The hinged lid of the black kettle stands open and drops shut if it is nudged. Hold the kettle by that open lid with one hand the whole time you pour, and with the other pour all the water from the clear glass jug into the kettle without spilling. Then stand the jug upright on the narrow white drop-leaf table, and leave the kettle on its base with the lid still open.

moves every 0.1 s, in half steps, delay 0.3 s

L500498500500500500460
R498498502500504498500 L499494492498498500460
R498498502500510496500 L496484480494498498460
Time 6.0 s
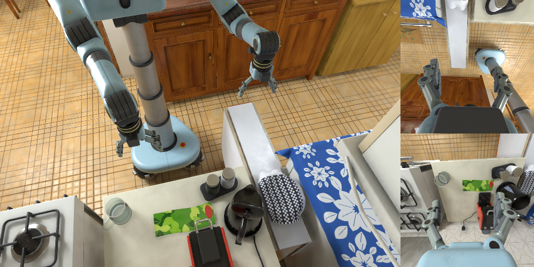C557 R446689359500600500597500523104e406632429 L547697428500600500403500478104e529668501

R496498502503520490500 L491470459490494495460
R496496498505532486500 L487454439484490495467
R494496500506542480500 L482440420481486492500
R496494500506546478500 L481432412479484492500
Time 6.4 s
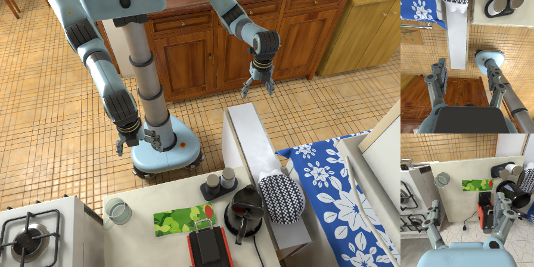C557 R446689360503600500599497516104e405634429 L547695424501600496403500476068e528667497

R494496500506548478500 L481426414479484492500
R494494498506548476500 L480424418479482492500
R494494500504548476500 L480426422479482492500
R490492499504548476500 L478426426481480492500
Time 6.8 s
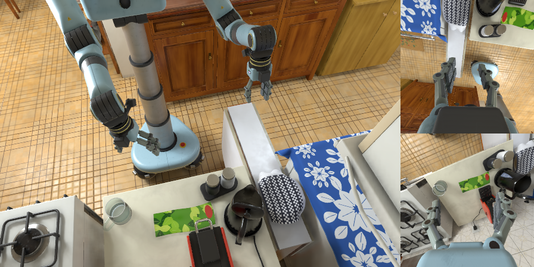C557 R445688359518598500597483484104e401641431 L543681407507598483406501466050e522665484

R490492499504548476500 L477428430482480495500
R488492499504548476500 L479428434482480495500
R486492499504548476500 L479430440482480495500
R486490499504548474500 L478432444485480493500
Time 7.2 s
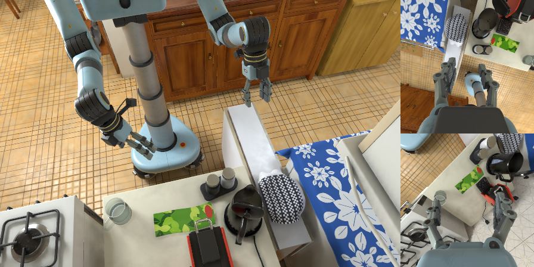C557 R443686359533594494582468452104e396651435 L539666391514595472412499453050e514659470

R484488499502546474500 L478434446485480493500
R480488498502546474500 L478436448486480495500
R478486500502546472500 L478440452486480495500
R476486500502546470500 L477440456487480493500
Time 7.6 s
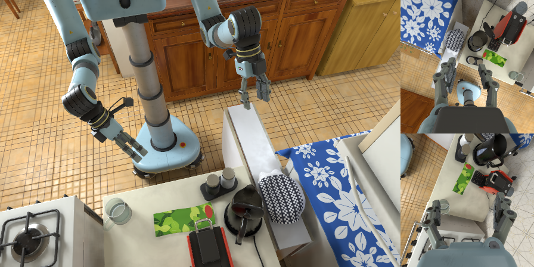C557 R440684358546587483554457428104e391660440 L535653379523591464419497441050e506652459

R474484500502544470500 L477442458487482491500
R470482500500544470500 L477444458489482491500
R466480499500544470500 L479446460489482491500
R464480499501542468500 L479446462489484491500
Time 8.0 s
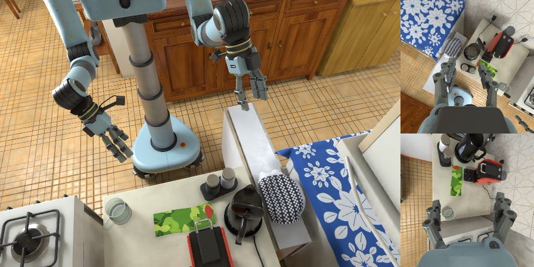C557 R436681358555577468519451415104e386669448 L530641369532586460428494431050e498644451

R462476499499542466500 L479446464489484489500
R458476499499542466500 L477446464489484487500
R454474500497540464500 L477446464489486485500
R450472500495538463500 L477444462487488485500
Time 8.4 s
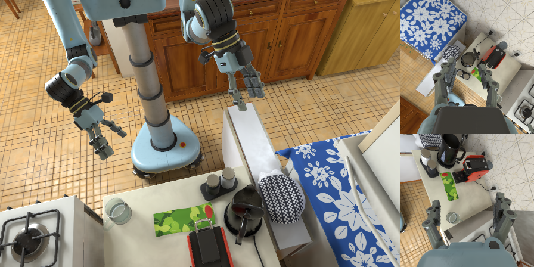C557 R428677358558564450481451415104e379676456 L526630361542581459437493423050e490635445

R448468502495536461500 L477442460487488483500
R444466502493536461500 L477440462485490481500
R440466499491536459500 L477438460486492479500
R436464501489534459500 L475434458484494477500
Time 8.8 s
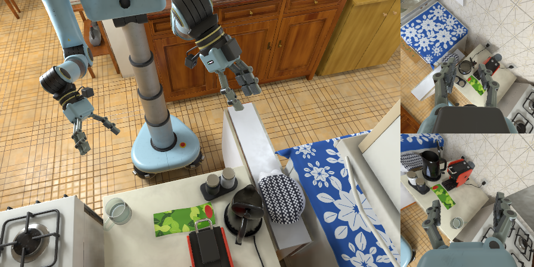C557 R418671358557548433447459426104e370681465 L521619353554573457444493417050e483625441

R432462501487530459500 L475432456484496475500
R432464501485526461500 L473434456484500475500
R442470501486520469500 L477442462486502479500
R458478501490514479500 L484456473489502483500
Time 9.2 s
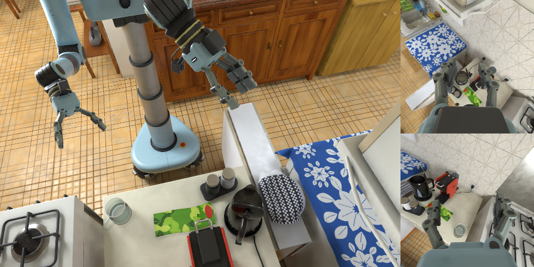C557 R406664358550527418421475444104e358685474 L517606345567558454448493415050e477615439

R476486500493508487500 L491474485493502489500
hold
L502498498498502500500
R500500500 L502500500
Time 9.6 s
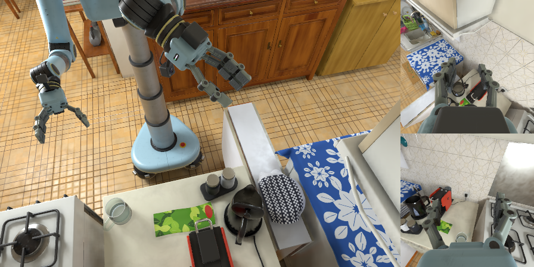C557 R396659358545513412413486453104e349685478 L513596339573546450446494416050e473607438

hold
R500502500 L500502502
R500510500e500510500 L500510500e500508500
R500520502e500522500 L500520500e500518500
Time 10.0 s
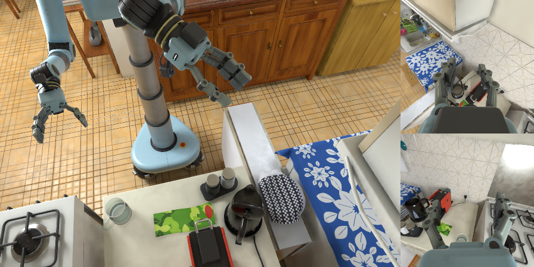C557 R396659358545512411412486454104e349685479 L513596338573546449446493416050e474608438

R500530502e498532500 L500530500e500530500
R500538500e498538500 L500538502e500540500
R500546500e500542502 L500546502e500548500
R500552502e500544504 L500552502e500552500
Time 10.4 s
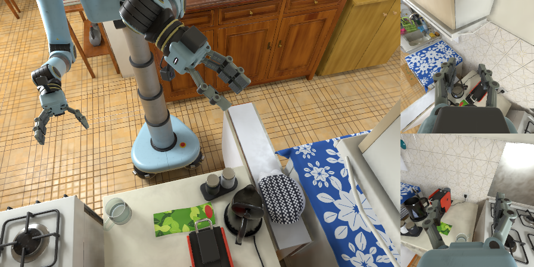C557 R396663358545512411412486454104e349688479 L513600338573546449446493416050e474611438

R500550502e500544504 L500550502e500550500
R500546500e500544502 L500546502e500546500
R500542500e500544500 L500542502e500542500
R500542502e500544500 L500542500e500542500
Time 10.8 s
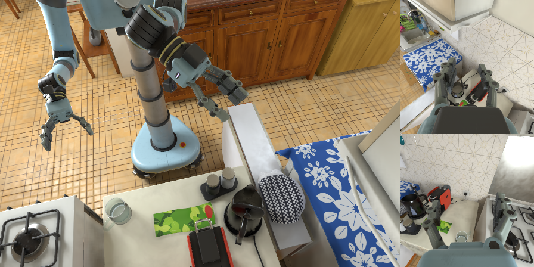C557 R396673358545512411412486454104e349697479 L513610338573546449446493416050e473622438

R500542502e500544500 L500540502e500542500
R500542500e500544500 L500542502e500542500
R500540500e500544498 L500540502e500542500
R500544502e500544500 L500544500e500544500
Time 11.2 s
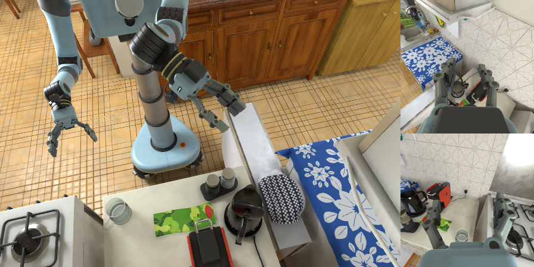C557 R396682358545512411412486454104e349706480 L513619338573546449446493416050e473631438

R500542502e498544500 L500542500e500542500
R500544502e500544500 L500544502e500544500
R500540500e500544498 L500540502e500544500
R500544500e500544500 L500542502e500544500
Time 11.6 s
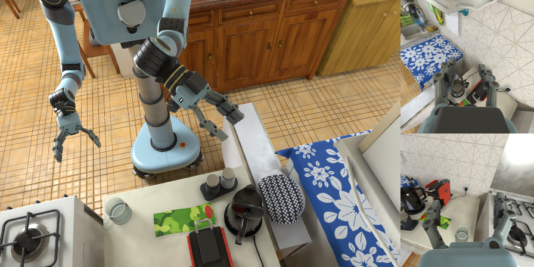C557 R396691358545512411412486454104e349715479 L513628338573546449446493416050e473640438

R500544500e500544500 L502544500e500544500
R500544502e500544502 L500546500e500546498
R500542502e500544500 L500542502e500544498
R500540502e498544498 L500540502e500544498
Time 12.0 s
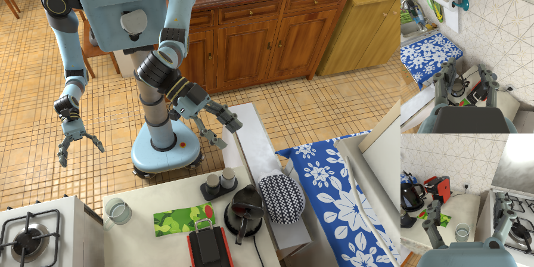C557 R396700358545512411412486454104e349724479 L513637338573546449446493416050e473649438

R500542500e498544498 L500542502e500546498
R500542500e500544498 L500542500e500544498
R500542500e500544500 L500542500e500546498
R500540502e498544500 L500540502e500544498
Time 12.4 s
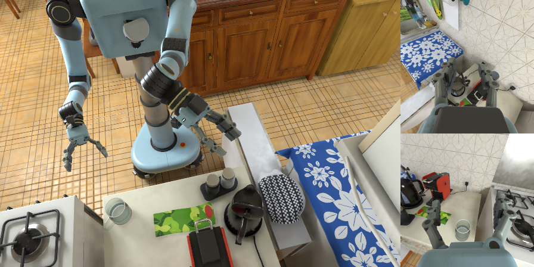C557 R396709358545512411412486454104e349733479 L513646338573546449446493416050e473659437

R500536502e498544498 L500536502e500542498
R500528502e498540494 L500528502e500534496
R500516500e498528494 L500516502e500522498
hold
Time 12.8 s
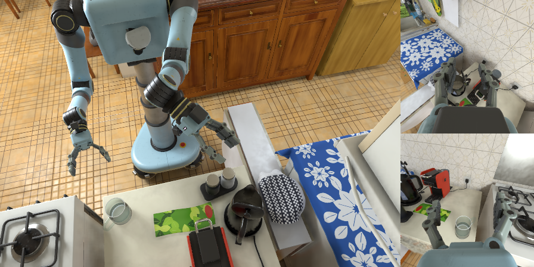C557 R396718358545512411412486454104e349742479 L513655338573546449446493416050e473668437

hold
hold
hold
hold
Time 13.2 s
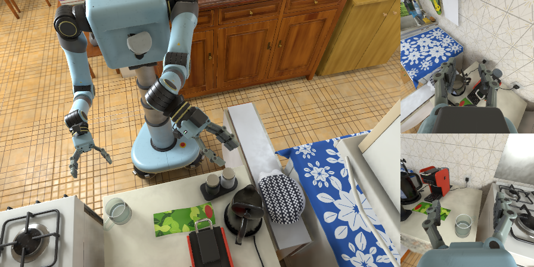C557 R396719358545512411412486454104e349746478 L513656338573546449446493416050e473670437

hold
R500506502 L500506502
R500514502e500514502 L500516500e500516500
R500526500e500528500 L500526500e500528498
R500536500e500538498 L502536500e500538498
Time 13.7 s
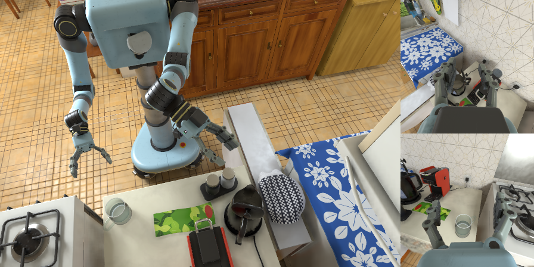C557 R396720358545512411412486454104e349746479 L513657338573546449446493416050e473671437

R500542500e500542500 L502542500e500546498
R500550502e500544504 L500552502e498554498
R500554502e500544504 L500554502e498556498
R500548500e500544502 L500548500e498550498
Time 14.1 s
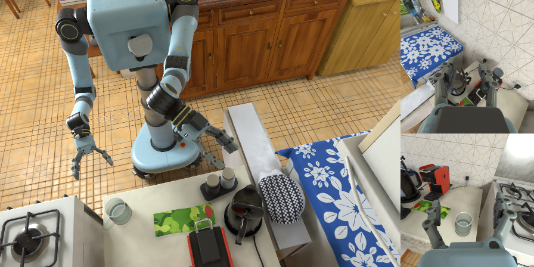C557 R396726358545513411412486454104e349752479 L513663338573546449446493416050e473678436

R500544500e500544500 L500542500e500546496
R500542500e498544498 L500542500e500546496
R500544502e498544500 L500544502e500548496
R500540500e498544498 L500542502e500548496
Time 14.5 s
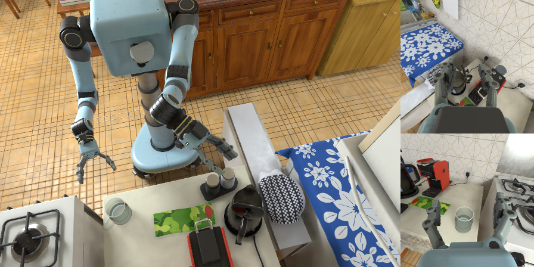C557 R396736358545512411412486454104e348761479 L513673338573546449446493416050e473689436

R500542500e498544498 L500544500e498548496
R500542500e498544498 L500542500500500500500e500546496
R500542502e498544500 L500540500e500546494
R500542502e498544498 L500540502e498548494
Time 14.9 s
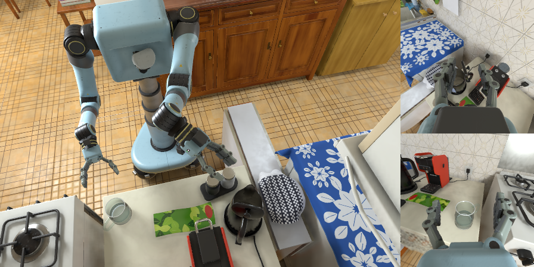C557 R396745358545512411412486454104e348770479 L513682338573546449446493416050e473700435

R500542502e498544498 L500542502e498550494
R500544500e498544498 L500546500e498552494
R500544500e498544498 L500546500e498552494
R500542500e498544498 L500542502e498550494
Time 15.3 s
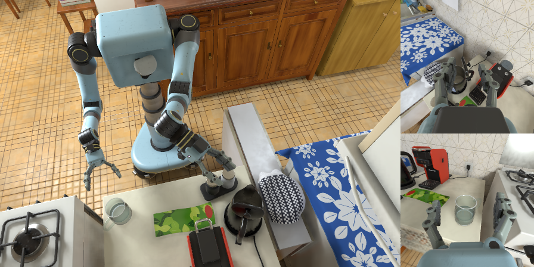C557 R396754358545513411412486454104e348779479 L513691338573546449446493416050e473710434

R500540502e498544498 L500540502e498548494
R500542502e498544498 L500542500e498550494
R500542502e498544498 L500544500e498550494
R500540500e498544496 L500540500e498550494
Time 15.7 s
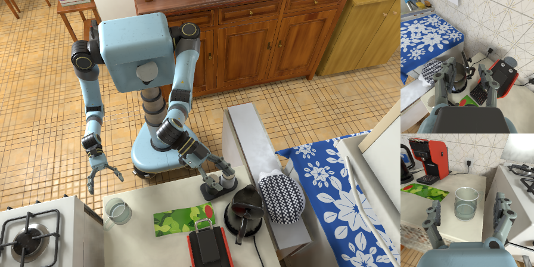C557 R396763358545512411412486454104e347788479 L513700338573546449446493416050e472720433

R500540500e498544496 L500538502e499550492
R500544500e498546498 L500544502e498554494
R500540500e496544498 L502540502e499552492
R500532502e496544494 L502532502e499546492
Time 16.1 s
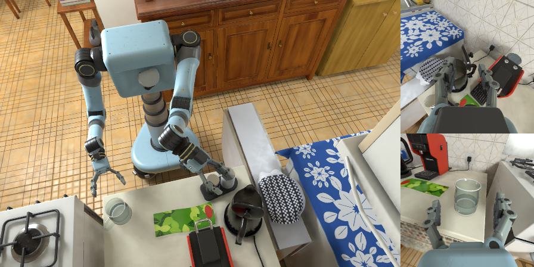C557 R396772358545512411412486454104e347797478 L513709338573546449445493416050e472731432

R500522502e497538492 L500520504e499536492
Re496522494 Le498520494
hold
hold
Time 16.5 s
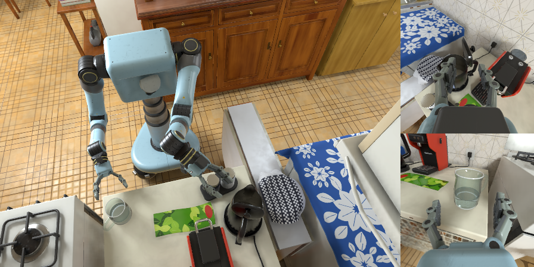C557 R396780358545512411412486454104e346806477 L513717338573546449445493416050e472741430

hold
hold
hold
R505504492 L507500493
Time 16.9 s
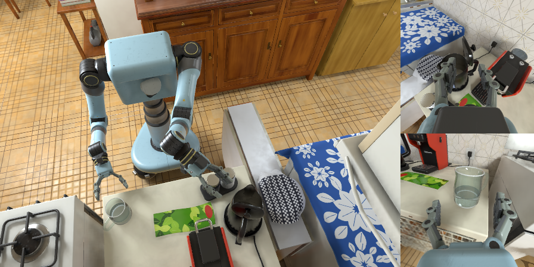C557 R396780358545512411412486454104e346807477 L513717339573546449446493416050e472741430

R510506479500500498500 L513500483498496500500
R517510463503502492500 L526504470492490497500
R520512451507502487500 L533506465488484495500
R522514450509502485500 L537512465488482495500
